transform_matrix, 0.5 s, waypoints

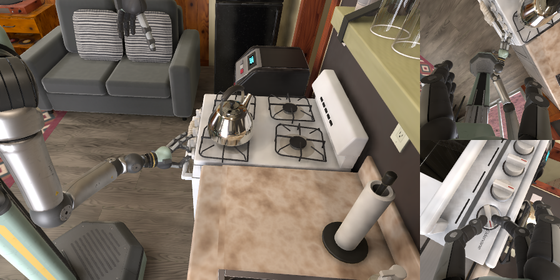R 540 -210 806, 94 -24 -26, 34 37 87, 5, tips 0 -13 144, 23 82 143, 0 9 146, -23 79 145. L 479 -76 1278, 0 0 -100, 0 -100 0, 126, tips 0 76 145, 23 -74 147, 0 -74 147, -23 -74 147. Camera 51 -863 1640, 50 53 -68, 73 -68 0
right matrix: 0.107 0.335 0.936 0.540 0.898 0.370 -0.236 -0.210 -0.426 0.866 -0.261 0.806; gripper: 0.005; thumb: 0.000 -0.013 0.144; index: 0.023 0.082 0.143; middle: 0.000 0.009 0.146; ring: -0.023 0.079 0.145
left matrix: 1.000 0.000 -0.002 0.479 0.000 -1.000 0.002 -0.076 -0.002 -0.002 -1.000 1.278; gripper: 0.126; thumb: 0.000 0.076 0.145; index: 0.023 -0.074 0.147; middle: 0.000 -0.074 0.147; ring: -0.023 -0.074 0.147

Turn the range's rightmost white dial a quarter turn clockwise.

right matrix: 0.171 0.075 0.982 0.543 0.973 0.142 -0.181 -0.214 -0.153 0.987 -0.049 0.804; gripper: 0.000; thumb: 0.000 0.012 0.130; index: 0.023 0.078 0.145; middle: 0.000 -0.028 0.121; ring: -0.023 0.078 0.145
left matrix: 1.000 0.000 -0.003 0.479 0.000 -1.000 0.003 -0.076 -0.003 -0.003 -1.000 1.278
